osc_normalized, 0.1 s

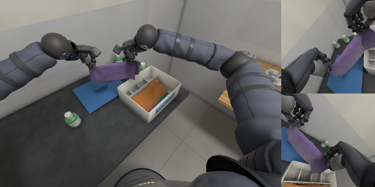R 625 -100 269, 23 0 -97, 94 27 22, 0, tips 16 42 122, 21 56 124, 4 56 125, -13 53 122, -27 55 109. L 631 83 269, 22 0 -97, -93 31 -21, 0, tips 16 -41 123, 21 -55 125, 4 -55 124, -12 -51 122, -27 -53 109. Base. Head -15 50. Camera 125 -22 605, 62 -17 -77, -26 -97 0

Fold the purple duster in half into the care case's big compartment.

[-0.004, 0.004, 0.001, 0.000, 0.000, 0.000, 1.00, 0.000, 0.000, 0.000, 0.000, 0.000, 0.000, 0.000, 0.000, 0.000, 0.000, 0.000, 0.000, 0.000, 0.000, 0.000, 0.001, 0.007, 0.004, 0.000, 0.000, 0.000, 0.99, 0.000, 0.000, 0.000, 0.000, 0.000, 0.000, 0.000, 0.000, 0.000, 0.000, 0.000, 0.000, 0.000, 0.000, 0.000, 0.000, 0.000, -0.004, 0.000, 0.000]
